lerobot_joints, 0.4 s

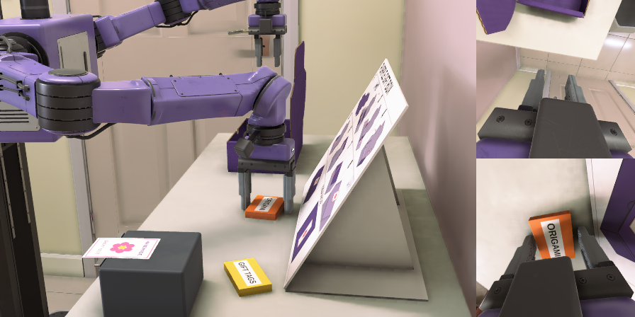R joints 84 51 91 85 -60 -105 -9, 567 -294 795, 0 0 -100, 97 -24 0, 71. L joints 110 44 84 81 -33 -125 -16, 563 247 982, 0 0 -100, -99 13 0, 37. Torso joints 630. Base. Camera 591 -1302 1198, -7 95 -30, 100 7 -3
{"right_j1.pos": 84.2, "right_j2.pos": 51.2, "right_j3.pos": 91.4, "right_j4.pos": 84.8, "right_j5.pos": -60.3, "right_j6.pos": -105.0, "right_j7.pos": -9.4, "right_grip.pos": 76, "left_j1.pos": 110.5, "left_j2.pos": 43.8, "left_j3.pos": 84.2, "left_j4.pos": 81.2, "left_j5.pos": -32.7, "left_j6.pos": -125.4, "left_j7.pos": -15.7, "left_grip.pos": 39, "t1.pos": 630.3, "forward.pos": 0.0, "left.pos": 0.0, "turn_left.pos": 0.0}

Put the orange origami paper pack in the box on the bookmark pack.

{"right_j1.pos": 84.2, "right_j2.pos": 51.4, "right_j3.pos": 91.3, "right_j4.pos": 85.1, "right_j5.pos": -60.5, "right_j6.pos": -104.8, "right_j7.pos": -9.5, "right_grip.pos": 69, "left_j1.pos": 110.5, "left_j2.pos": 43.9, "left_j3.pos": 84.2, "left_j4.pos": 81.3, "left_j5.pos": -32.7, "left_j6.pos": -125.3, "left_j7.pos": -15.7, "left_grip.pos": 39, "t1.pos": 630.3, "forward.pos": 0.0, "left.pos": 0.0, "turn_left.pos": 0.0}
